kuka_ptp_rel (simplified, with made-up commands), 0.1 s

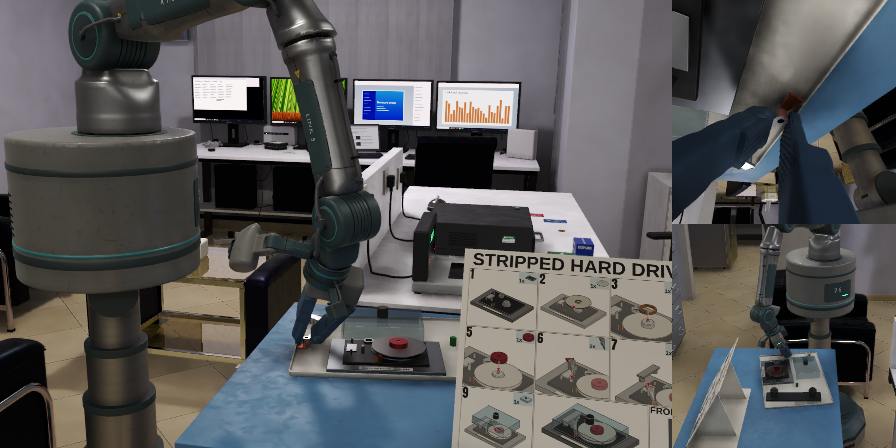R joints 58 72 91 12 47 -144, 291 -346 23, -12 49 -87, -95 19 24, 12. Torso joints 345. Base. Camera -6 -1391 450, 31 92 -22, 95 -32 1

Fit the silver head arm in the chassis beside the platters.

PTP_REL {A1 0.00, A2 0.03, A3 -0.09, A4 -0.05, A5 0.16, A6 0.10}
GRIP(8.2)
